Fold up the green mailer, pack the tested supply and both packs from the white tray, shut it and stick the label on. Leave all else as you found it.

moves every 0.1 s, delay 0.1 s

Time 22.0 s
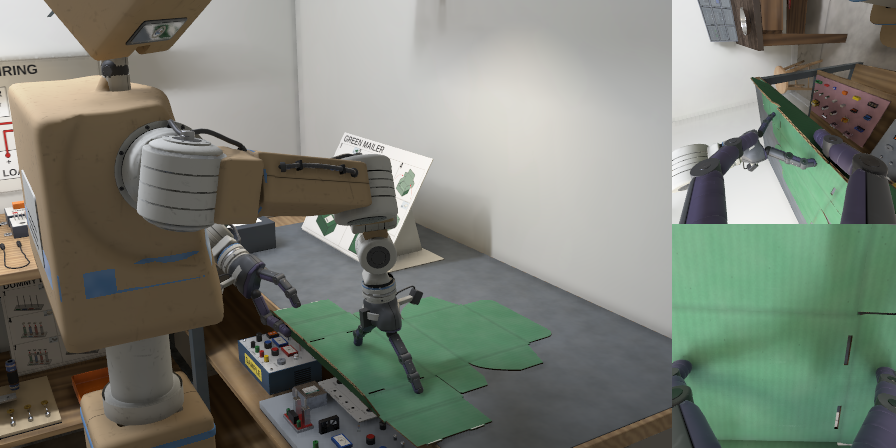C517 R520664553508600504548499412126t500399626i500603628e509567504 L477640563566547442474587541064t500543646i500462647e398586644

L525496510507507503500t500491499
Ri500498501 L523501509507507503500
L523504509507506503500
Ri500498501 L522508509506506503500t500498500
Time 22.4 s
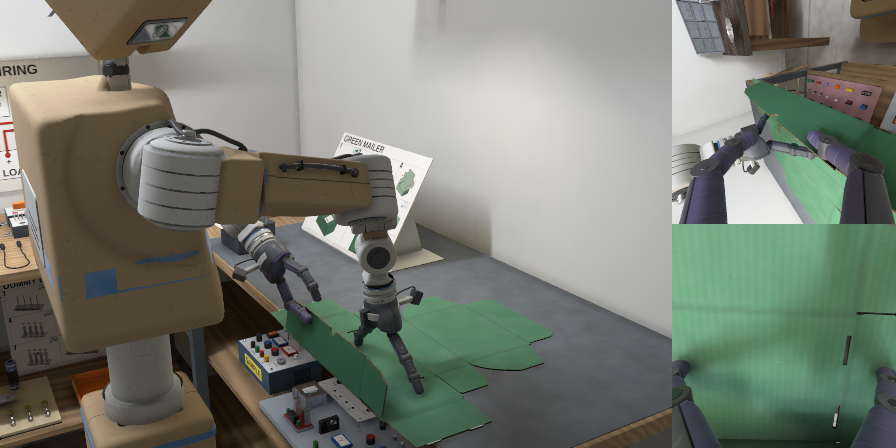C517 R520665553509600504548499412126t500398626i500603628e509567505 L487639567558556441475581553056t500534645i500462647e409579645

Ri500499501 L519511508506505503500t500501501
Rt500501501 L515511506505504503500t500503501
L510509503503502502500t500505501
Lt500506501
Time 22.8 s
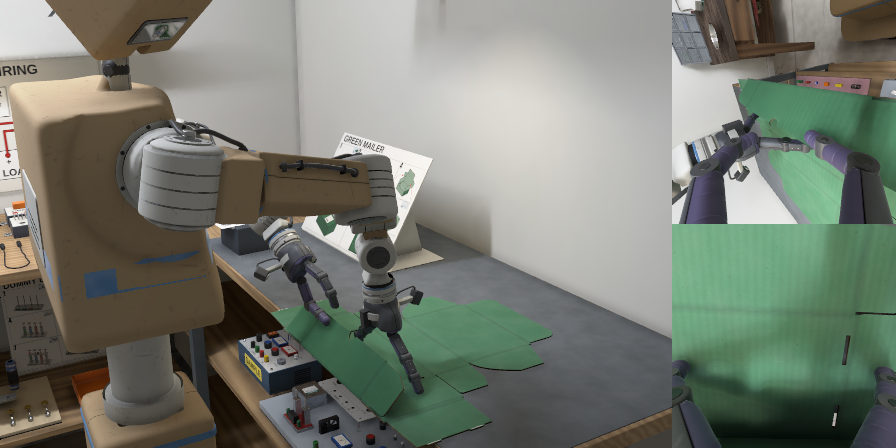C517 R520665553509600503548499412126t500398626i500603628e509567505 L494643570550563441475576561053t500531645i500462647e418577643

Rt500502501 L503502501501500500500t500509502
Lt500510502
Lt500512502
Lt500513502
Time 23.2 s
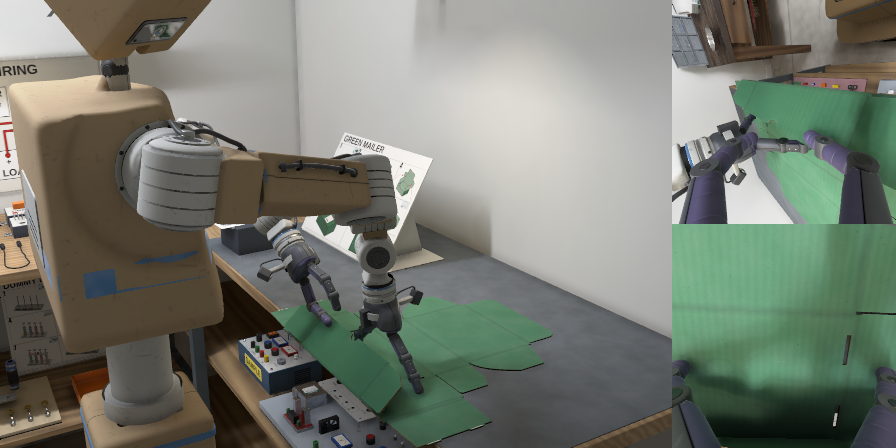C517 R520665553509600504548499412126t500398626i500603628e509567505 L495644571549565441475575562052t500531645i500462647e420576643

L502502500t500502502i500505500
L498498499499498498500t500500501
Ri500497502 L492493497497496497500i500505500
L482487493494494496500i500505500
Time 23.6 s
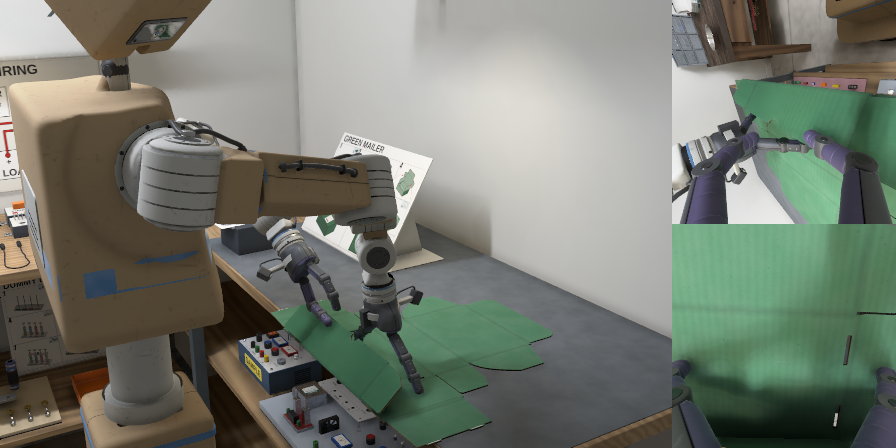C517 R520665553508600504548499412126t500399626i500603628e509567505 L494643571550564442475575561049t500531646i500465647e418577643

L474481490493493495500t500494499i500509498
L471473490493494496500t500488497i500518496e470497510
R498503496 L475468494494495497500t500501500i500501500e474490510
R498498497498500500500 L481467503496495497500
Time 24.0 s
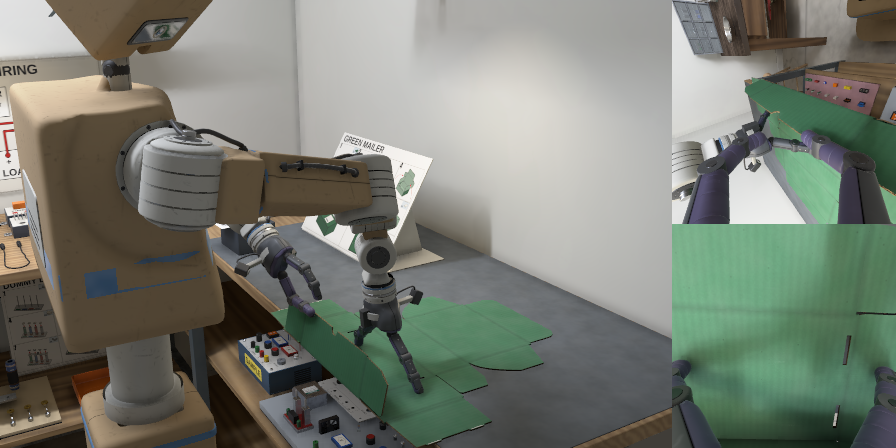C517 R520664553509600503548499412126t500399626i500602628e509567505 L485635567559556441474582552035t500525645i500474645e407577647

R499492497499500500500 L490470515497495497500
R499486498500500500500i500499501 L500478530498495497500
R498484498501500500500t500499500i500501499 L508487542499494496500
R490491493i500502499 L514494546499493495500
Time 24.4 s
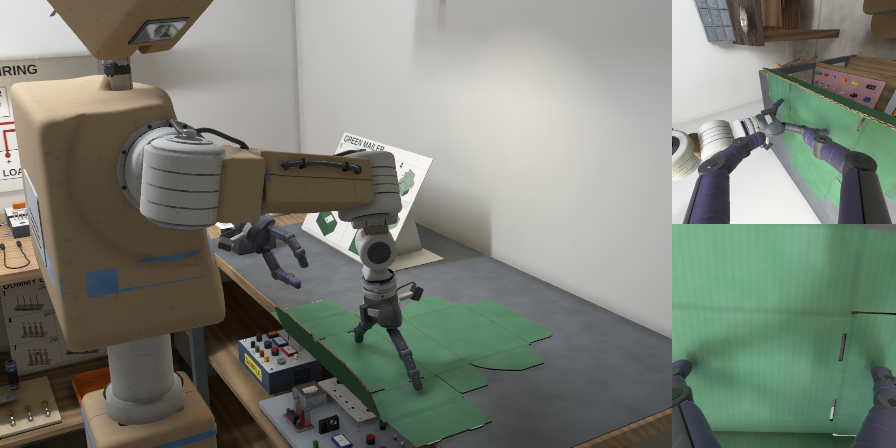C517 R520662553508600503548499412126t500399627i500600630e510565504 L481623575566551444474585546043t500530646i500471646e395570650

R482496489i500502499 L519499546500493495500
R475499485 L526505544500493495500
R471500483 L531509539500492495500
R470500482 L535512539500492495500e517508498
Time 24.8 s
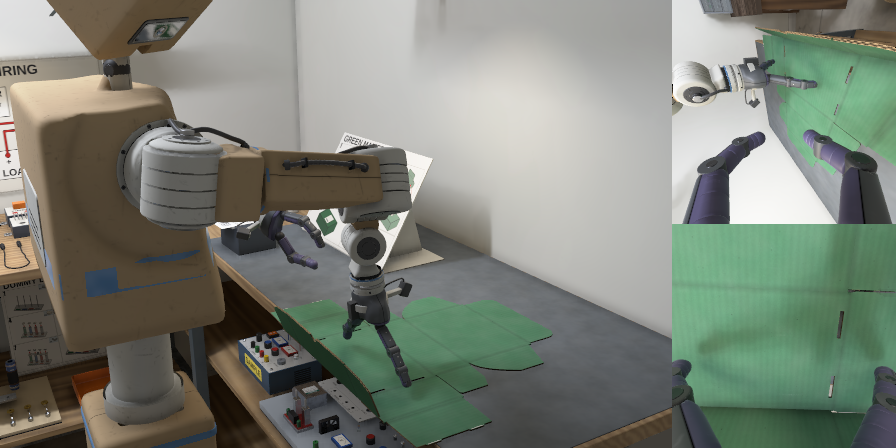C517 R513659549508600504548500412126t500398627i500603629e514563500 L489622595575545451476587543043t500530646i500471647e389568651

R475502485 L536514538500492495500
R483506490 L538514538500492495500
R492509495 L537515535500491495500
R497508498 L538519530500491495500
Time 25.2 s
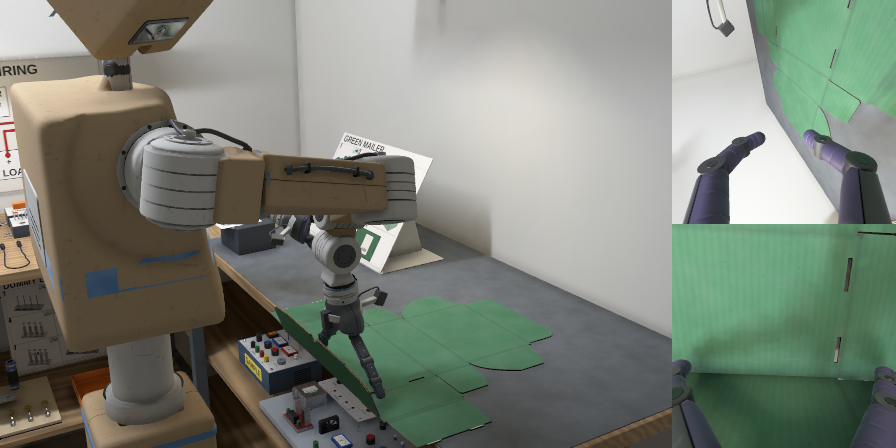C517 R503661543508600504548500412126t500398627i500602629e515566497 L505628613583539459478589540043t500530646i500471647e398573650

R499506498 L539522523500492496500
R499505497 L539525515500492496500
R498504498 L538527510500492496500
R498503498i500499500 L528521506500494496500
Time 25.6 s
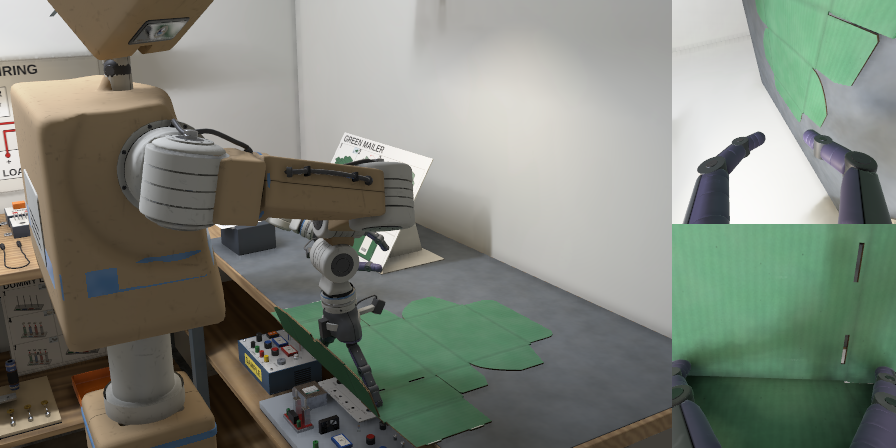C517 R502664543508600504548499412126t500398626i500603628e514568498 L522638626589533468479591537043t500530646i500471647e411583643

R498503498t500501500 L518514503500495498500
L508506500
L502500498
hold
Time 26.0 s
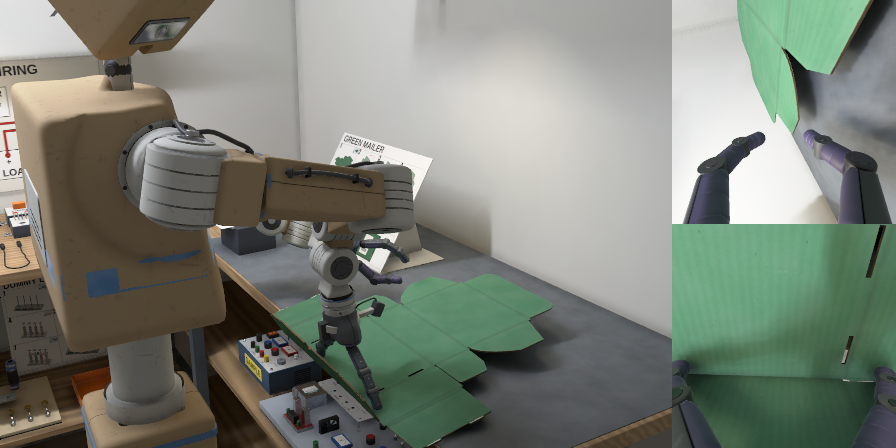C517 R502665543508600504548499412126t500398626i500602629e514568498 L531645628592530474480592535043t500530646i500471647e420590635

hold
L500499498
hold
hold
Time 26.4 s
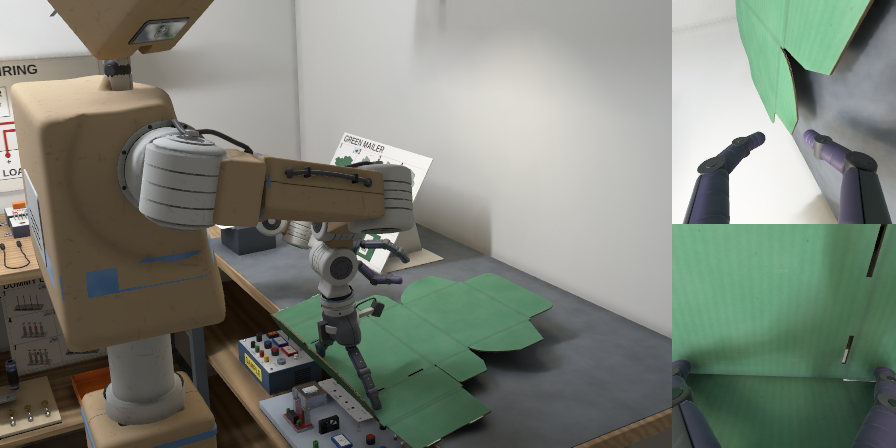C517 R502665543508600504548499412126t500399626i500602629e514568498 L531645628592530474480591535043t500530646i500471647e420590635

R499501498
hold
R499502499
Ri500501499
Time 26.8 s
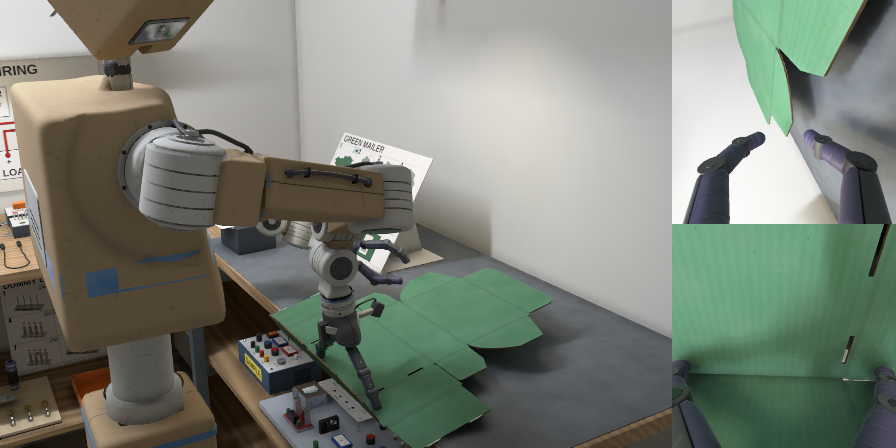C517 R502666543508600504548499412126t500399626i500602629e514569498 L531645628592530474480591535043t500530646i500471647e420591635

hold
hold
hold
L501499497500501499500
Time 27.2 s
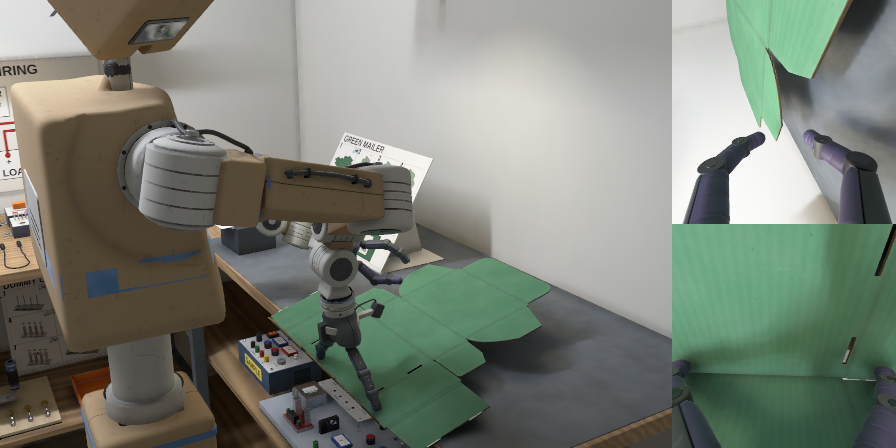C517 R502666543508600504548499412126t500399626i500602629e514569498 L531645628592530475480591535043t500530646i500471647e420591635

L503499494
L506500490500502499500
L508500487500503498500
L509499480499504497500
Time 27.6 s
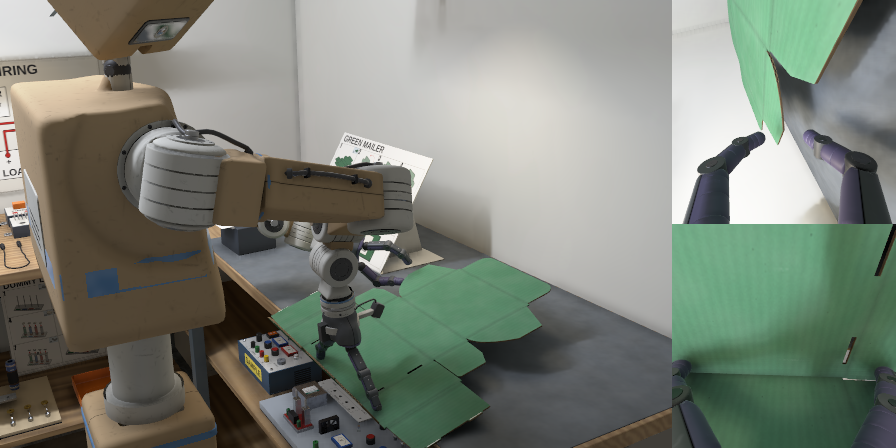C517 R502666543508600504548499412126t500399626i500602628e514569498 L533646626592528472482592536043t500530646i500471647e424592631

Rt500499500 L508498475499504496500
L508496473499504495500
L509495474498503495500
L509494475498502495500
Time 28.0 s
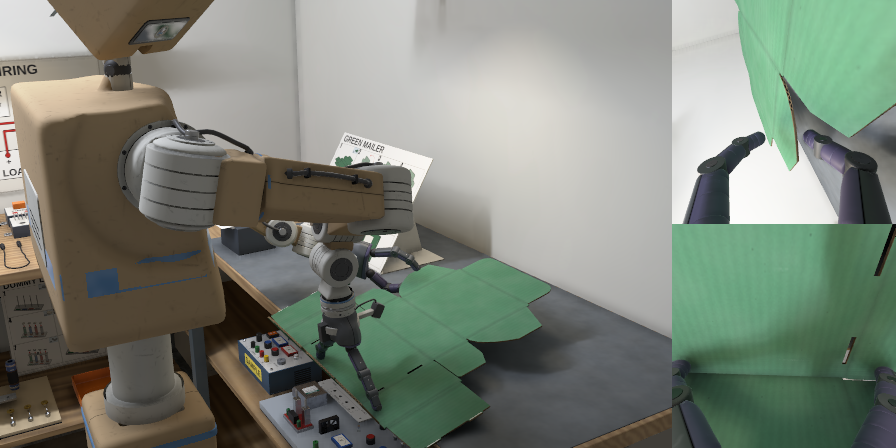C517 R502666543508600504548499412126t500398626i500602629e514569498 L537645617591523467490593535043t500530646i500471647e427595627

R500499499i500501499 L507493476498501495500
R501494500t500501500 L504492482
R502489501 L502491489499500498500
R505485502501500499500 L500491494499500498500
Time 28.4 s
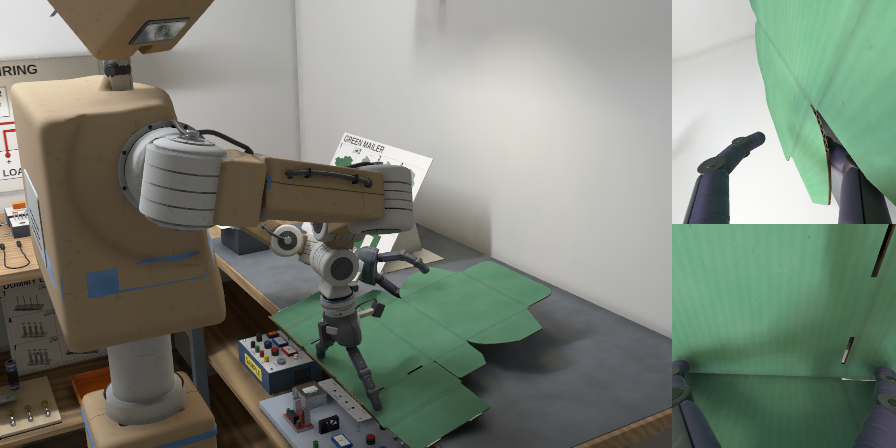C517 R502665543508600504548499412126t500398626i500602629e514568498 L541643608592516464496594533044t500531646i500471647e429597623

R509483504502500498500i500501500 L498492496
R517484507503500494500 L498494498500501499500
R524486511504500491500 L498496499
R527488513506500489500i500499501 L499497499
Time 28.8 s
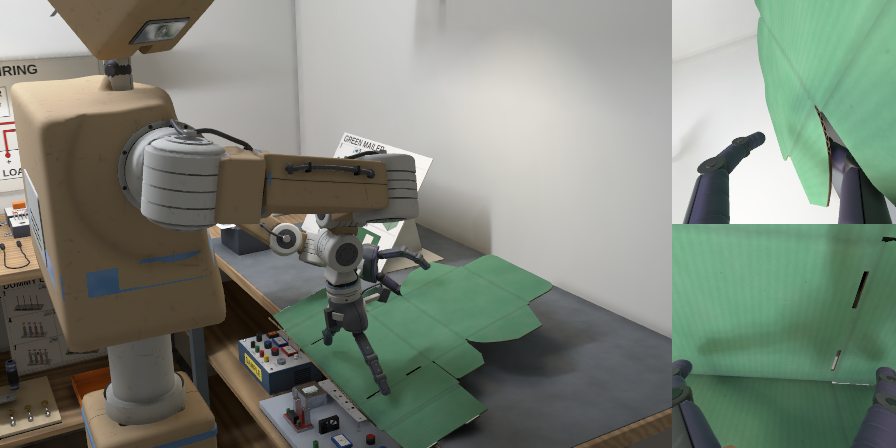C517 R507659545512599506548500412126t500399627i500604628e515564498 L541641606592514464498595532044t500531646i500471647e429597623

R528490514506500488500 L499497499501499499500
R524496511505500489500i500499500 L498498498502499497500
R518503509505500490500 L496500497504499494500t500499500
R511512505505500492500 L495501495506499490500
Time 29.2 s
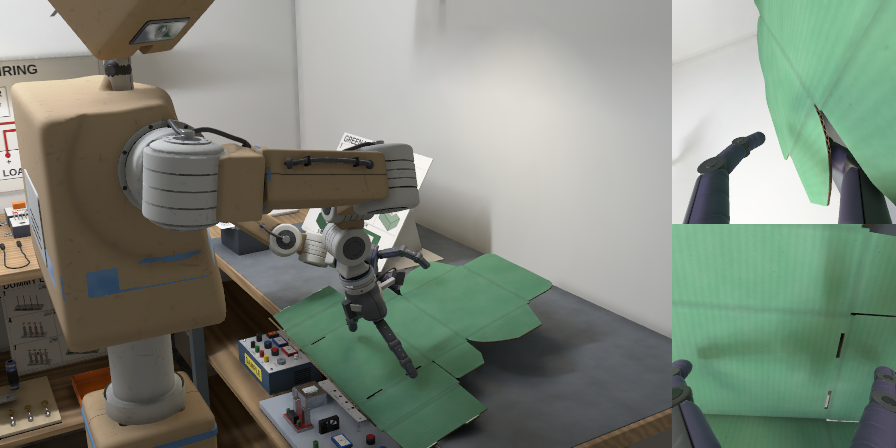C517 R520656552529595515548499412126t500399627i500602629e515562499 L541640606593512464501594534044t500531646i500471647e428598622

R506518501504500494500 L494501494508498486500
R502518499 L493501494510498485500
R500514498500500498500 L493500494510498485500e513514463
R499510498 L492496493509500486500e514510464
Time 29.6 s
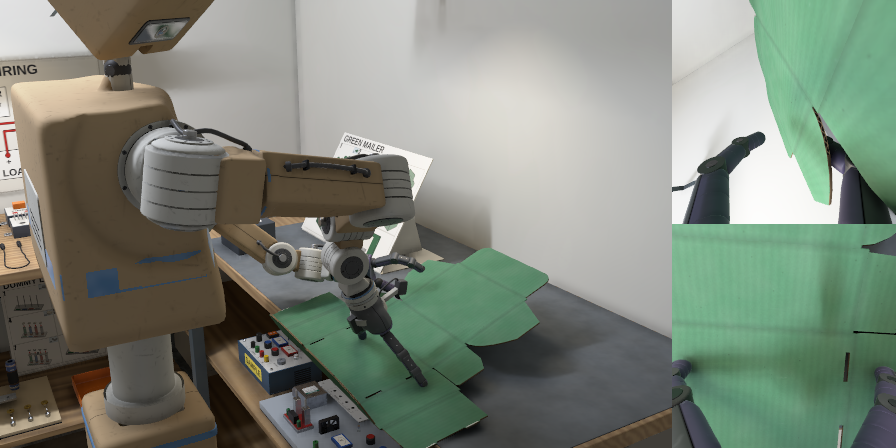C517 R523662554536592519547499412126t500399626i500602628e513566499 L539641605594500467515588544045t500532646i500471647e429603616

R499508498 L490492492509503487500e511505475
L489489491509504488500t500496500e506502486
L488488491509505489500
L487488492509506490500t500495499
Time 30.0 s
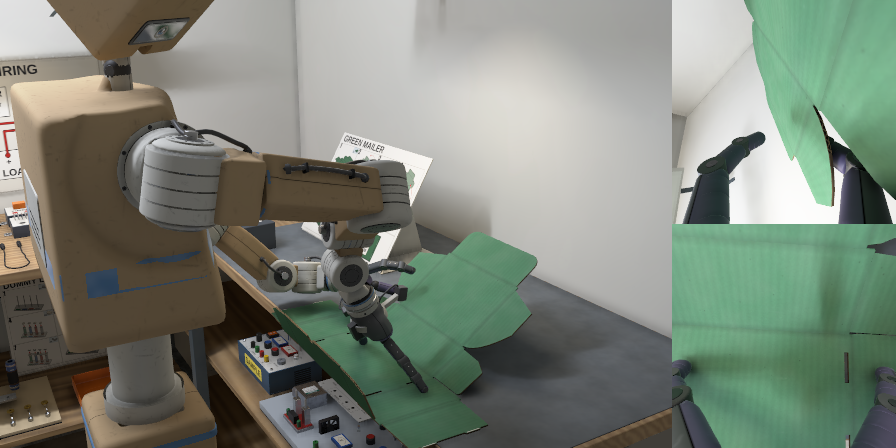C517 R523664554536591519547500412126t500399626i500603628e513568499 L534639602591486462535575556046t500533647i500471647e433606605

Rt500499500 L486489492509505490500
L486489492508504489500t500495499
L485490492508504488500
L485491492509505489500
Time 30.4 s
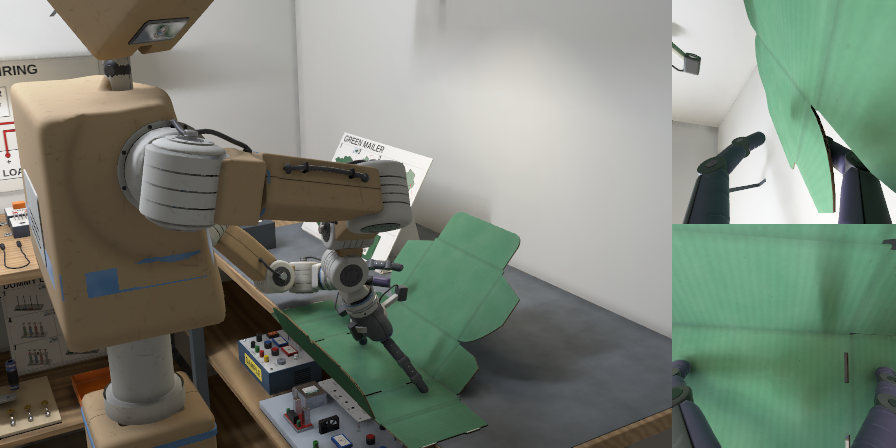C517 R523664554536591519547499412126t500398626i500603628e513568499 L530636600586479454548562562044t500531646i500471647e432607605

L485491493510505490500t500496499
Rt500501501 L488492495508505492500
L490493496506504493500t500496499
Lt500496499
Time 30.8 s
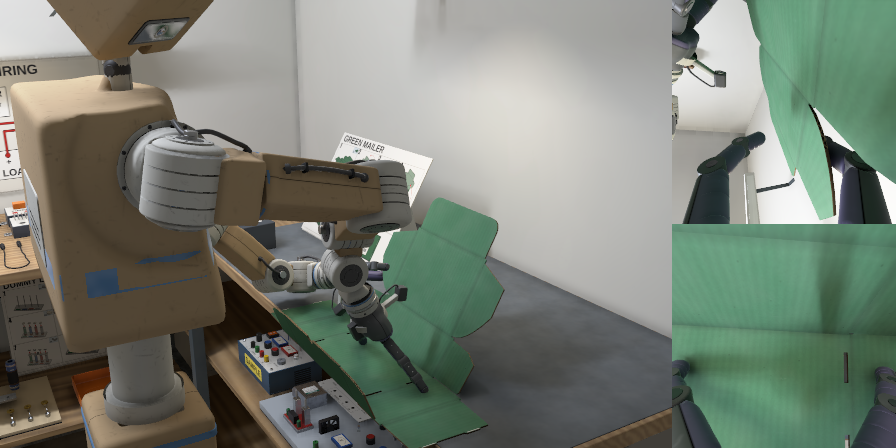C517 R523664554536591519547499412126t500397626i500602628e513568500 L524633597579473445560546565044t500531646i500471647e432606605

Rt500502501
L498497499501500500500
hold
Ri500499501
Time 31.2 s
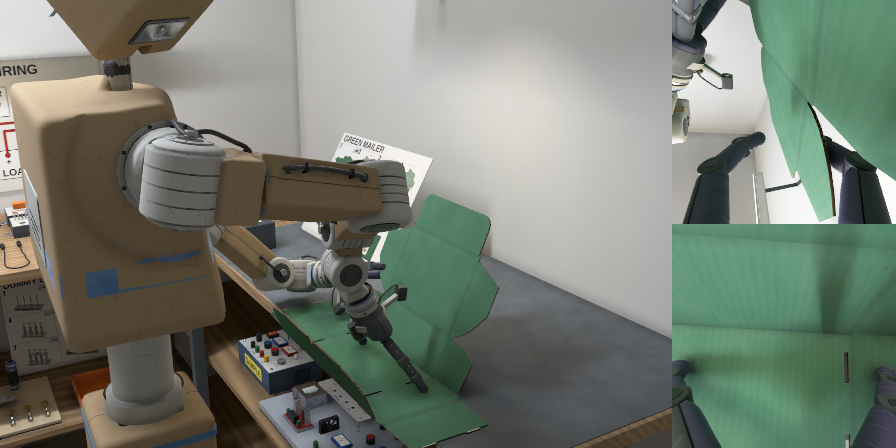C517 R523664554536591519547499412126t500398626i500603628e513568500 L523632597578473443563542566043t500530646i500471647e432606606

L499497498500501500500t500499500i500506500
L498496498503503499500t500500501i500512500
L497493498507506497500i500512500
Ri500498502 L496489499512511496500t500498500i500502500e508485515
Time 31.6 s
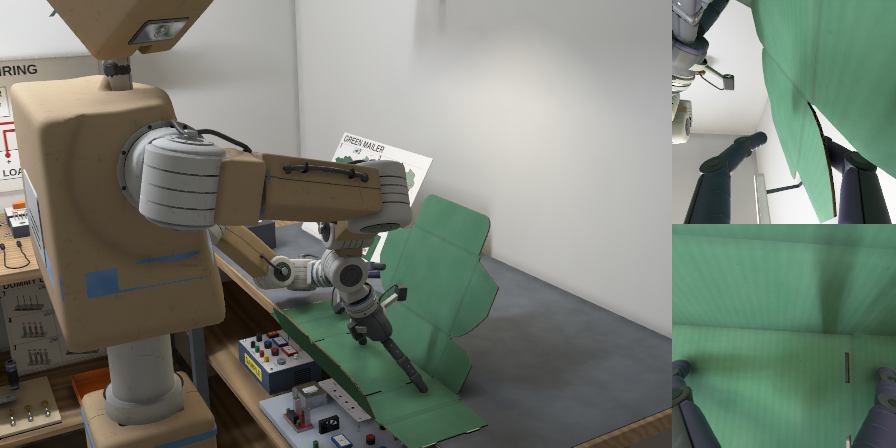C517 R523664554536591519548500412126t500398626i500603628e513568499 L523632596576473441564540565039t500531646i500475647e433605606

L495485499517514497500t500490497i500506497
Ri500497502 L496481499521513499500t500479494i500519491
L496478498522510501500t500471489i500533482
L494476495522509503500t500476489i500529483
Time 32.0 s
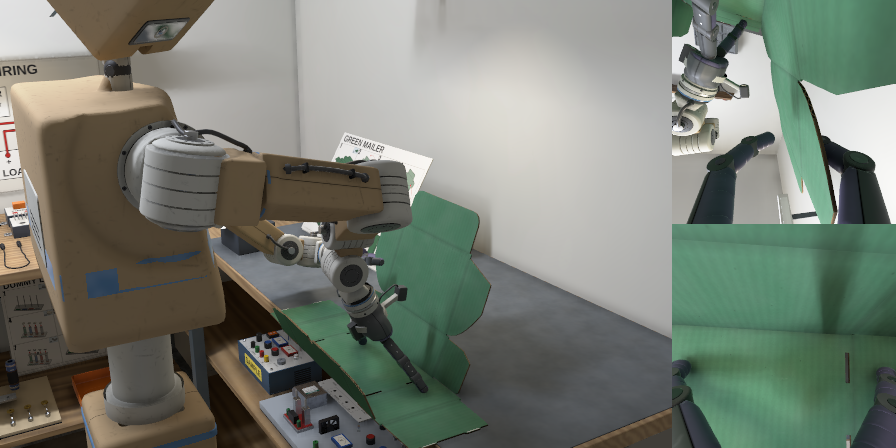C517 R523664554536591519548500412126t500398626i500603628e513568499 L522627596564487424577523560023t500525645i500485644e434599616

L494476494523508504500t500479491i500523488
R498504497 L497474494523506505500i500519491
L499473493523505506500e508421526
L500471491523504506500t500480491i500522488e508423513
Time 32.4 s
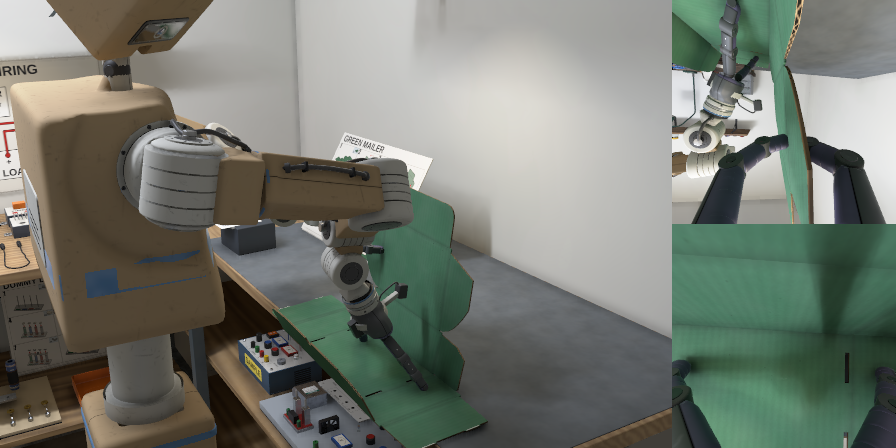C517 R523663554536591520547501412126t500398626i500603628e514567498 L519621594554518418582510556000t500512642i500499639e434574635

Ri500497502 L501471489523504506500t500482492i500520489e507431502
R497512497496499499500 L503472486524505507500t500485494i500515492e509438493
L504470483524505508500t500490496i500509496e512443485
L506473480524504509500t500494498i500504499e516451477
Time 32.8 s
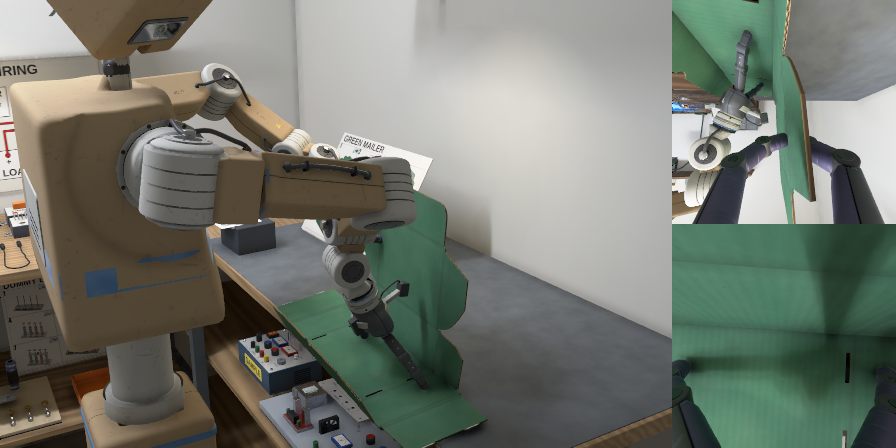C517 R524662554536591521546503411126t500398626i500603628e515567498 L519614591546550427584501554000t500512644i500499641e436546639

L506478479524503509500t500497499i500500501e520460470
Rt500502501i500497502 L505483478524503510500t500499500i500497501e523467463
L504485477523503511500t500501500i500496501e527474456
L504488477521503512500t500502501i500496502e529482450
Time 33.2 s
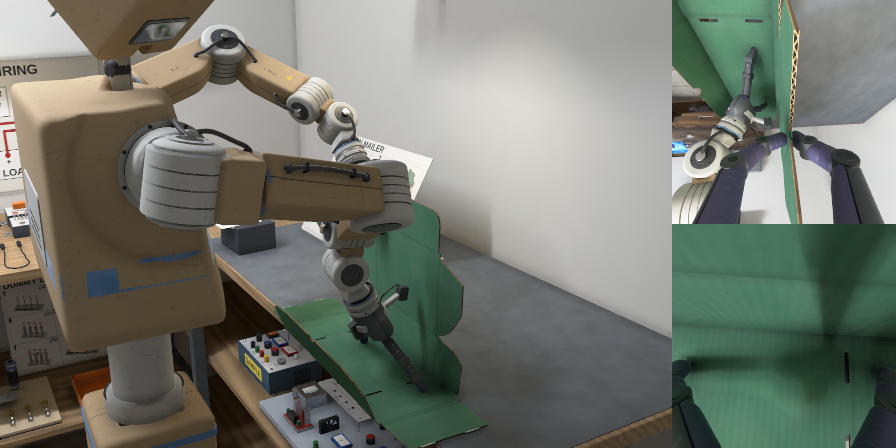C517 R523664554536591519547500412126t500399626i500602628e513568499 L520607585533578448587496550000t500513644i500496643e443527628

Rt500501501 L504491478519503512500t500500501e529491446
L503496480515502510500t500502501i500491503
L501498484510501507500t500501501
L499498491505501503500
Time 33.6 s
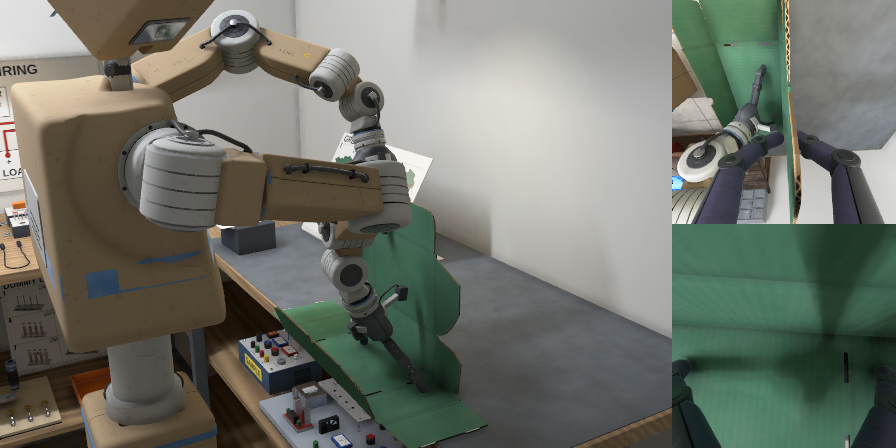C517 R524664554537591519547499412126t500398626i500602629e513568500 L522605577516594471589499545009t500516646i500490645e455521605

hold
hold
R499499500500500500500i500498501 L499499500
Lt500498500
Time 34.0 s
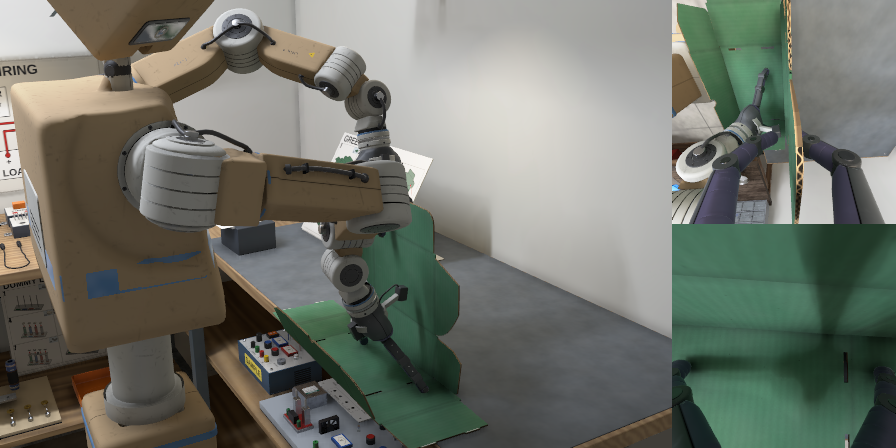C517 R524664554537591519547499412126t500398626i500602629e513568500 L522604576514595474589499545015t500517647i500485646e455521604

Ri500499501
hold
Ri500501500 Lt500498499
Lt500498499
R498501498 L498499498
R497504497 L498499498500500501500t500498499
